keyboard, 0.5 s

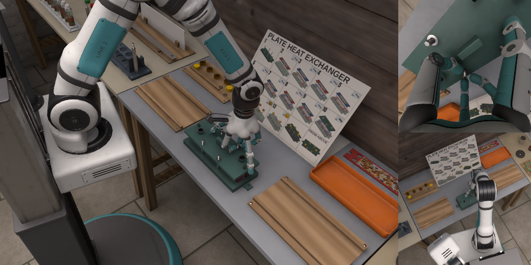R 140 816 743, 0 100 1, 82 0 57, 19, tips 0 -17 133, 98 -32 140, 11 15 133, -10 14 133, -97 -31 141. Base. Camera 886, 1 71 70, 100 -2 0

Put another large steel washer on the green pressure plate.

> r59 w1 thumb 0 -1 0 index 10 -3 -7 little -10 -3 -7
